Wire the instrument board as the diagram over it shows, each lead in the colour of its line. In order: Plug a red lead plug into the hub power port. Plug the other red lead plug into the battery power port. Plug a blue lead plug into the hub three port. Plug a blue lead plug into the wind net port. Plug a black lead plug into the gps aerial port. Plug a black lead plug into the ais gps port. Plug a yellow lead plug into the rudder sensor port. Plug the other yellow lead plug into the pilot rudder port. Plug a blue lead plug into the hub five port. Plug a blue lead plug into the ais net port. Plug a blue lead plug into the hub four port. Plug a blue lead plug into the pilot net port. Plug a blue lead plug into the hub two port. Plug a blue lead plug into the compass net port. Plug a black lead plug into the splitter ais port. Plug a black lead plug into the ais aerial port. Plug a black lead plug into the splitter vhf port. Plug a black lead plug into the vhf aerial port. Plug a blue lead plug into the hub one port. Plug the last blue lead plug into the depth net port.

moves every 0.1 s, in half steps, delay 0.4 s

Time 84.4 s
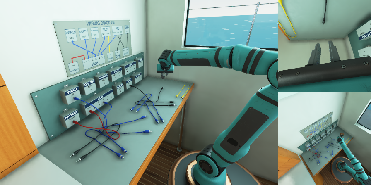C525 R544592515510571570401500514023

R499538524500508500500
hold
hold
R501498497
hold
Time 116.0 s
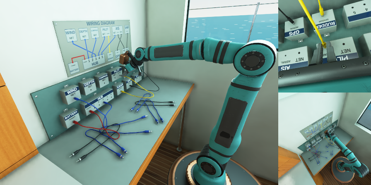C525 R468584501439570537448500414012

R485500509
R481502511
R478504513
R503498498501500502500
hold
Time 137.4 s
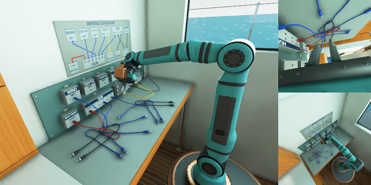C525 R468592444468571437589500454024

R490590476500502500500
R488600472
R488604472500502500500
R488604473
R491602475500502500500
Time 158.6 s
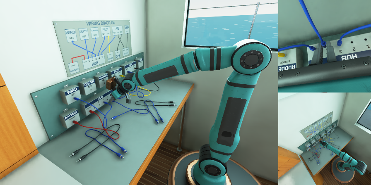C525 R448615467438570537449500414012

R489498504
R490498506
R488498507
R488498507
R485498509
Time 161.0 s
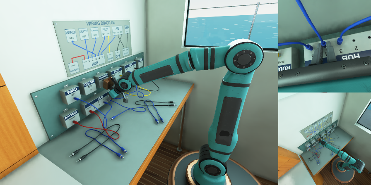C525 R443615469439571537449500414013

R550446470501498502500
R572430457501494502500
R588424448501486502500
R598426442498478501500
R604434439498472501500
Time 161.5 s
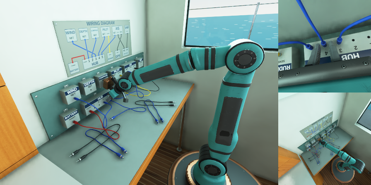C525 R443615469439571537449500414024

R607442437497466499500
R610446433500462500500
R612450431500458500500
R613452430500456500500
R613454431499454498500
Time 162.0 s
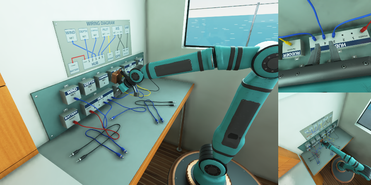C525 R459601460436570532455500411024

R613454431500454498500
R614454431500452498500
R616454430500454500500
R616454430500456500500
R614454432500458498500
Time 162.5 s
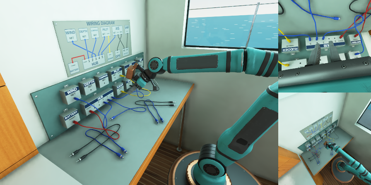C525 R483590446429570512484500401024

R615454432500460498500
R607458437498466498500
R593464446498474498500
R568474460499482498500
hold
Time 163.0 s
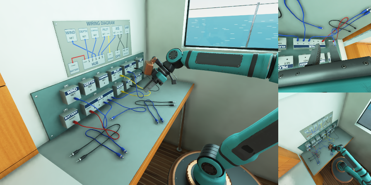C525 R506581432429570490515500401024

R517494493
hold
hold
hold
hold
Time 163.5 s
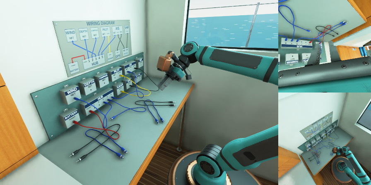C525 R523575421432570477532500405024

hold
R500500500
R499500502
hold
R499500502
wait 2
R473502510500496500500
R443506518500490500500
R407510531501480498500
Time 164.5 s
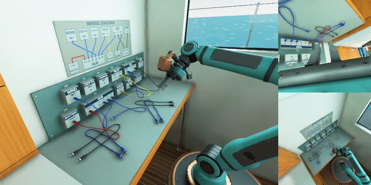C525 R523575421433570477533500406024

R384514536500472500500
R372514542500466500500
R368516542500462500500
R367516541500460500500
R369518540499458502500
R370520539499458502500
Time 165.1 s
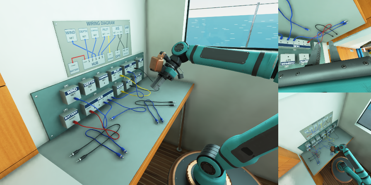C525 R512576425436571471541500409024

R370524541499460502500
R373530540499464502500
R377534538499468501500
R396536531499476501500
R422530523
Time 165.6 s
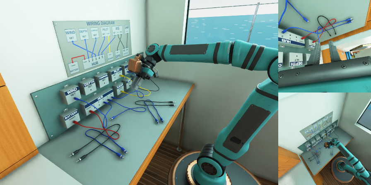C525 R485580433446571455564500423024

R456520513500494500500
R481508505
hold
hold
hold
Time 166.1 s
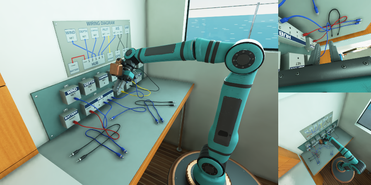C525 R461587441457571444579499438024

hold
hold
R503496498
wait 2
R507502482501500502476
R508512468
R508536461
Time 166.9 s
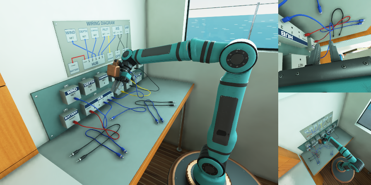C525 R459588441457571444579500439024

R504558466
R500578474
R500584480
R501586482
R501586482
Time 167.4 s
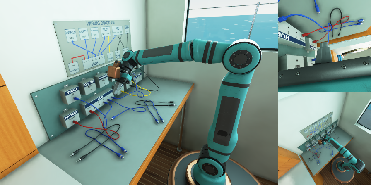C525 R460590438457571444579500439000

R499588483
R498586484
R491582492
R483574498
R475552510
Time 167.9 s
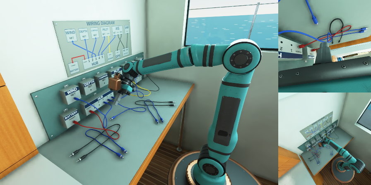C525 R459606433457571444579500439000

R472528516500500500525
R479510516
hold
hold
hold
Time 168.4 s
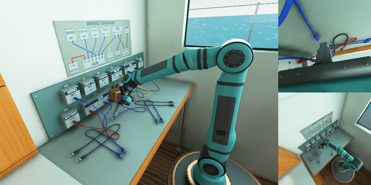C525 R457623432457571444579500439000

R502508499
R502518499
R502522499
R502518499
R502510499
hold
